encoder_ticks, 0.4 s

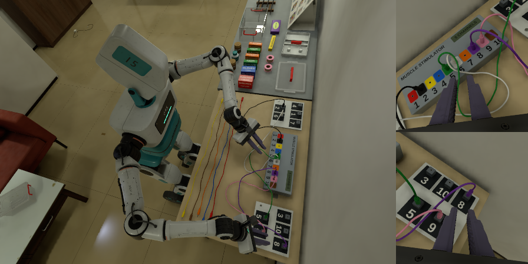R joints 97 58 -105 77 -93 47 -3, 673 -398 110, 59 8 -80, 37 -91 18, 20. L joints 107 15 -111 91 -108 57 53, 602 -5 130, 56 -15 -81, -49 -86 -18, 20. Torso joints 311. Base. Camera 594 -500 1129, -28 45 -85, 95 28 -17
3154,2704,857,2920,992,2578,2009,20,3268,2216,782,3085,818,2696,2654,20,311,0,0,2048

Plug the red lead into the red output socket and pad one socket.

3262,2709,819,3003,998,2778,1928,20,3344,2326,770,3150,997,2789,2382,20,310,0,0,2048
